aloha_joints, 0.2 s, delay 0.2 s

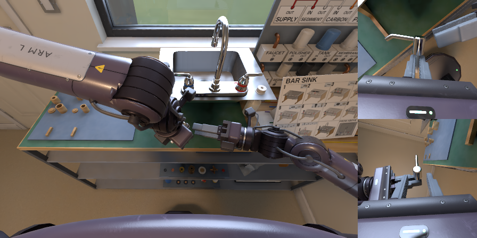R joints -9 68 -16 133 -21 18 123, 390 -60 241, 31 94 -16, 24 -24 -94, 39. L joints 114 23 -100 129 -72 -4 153, 378 3 226, 31 -16 -94, -68 -73 -11, 7. Torso joints 764. Base. Head 0 53. Camera 128 -2 646, 60 0 -80, 0 -100 0
[1.987, 0.399, -1.744, 2.257, -1.259, -0.066, 2.672, 0.07, -0.163, 1.188, -0.275, 2.317, -0.363, 0.313, 2.148, 0.35, 0.764, 0.000, 0.000, 0.000, 0.001, 0.925]

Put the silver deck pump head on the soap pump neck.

[1.987, 0.399, -1.743, 2.258, -1.259, -0.067, 2.673, 0.00, -0.008, 1.046, -0.405, 2.283, -0.457, 0.211, 2.110, 0.35, 0.764, 0.000, 0.000, 0.000, 0.001, 0.924]
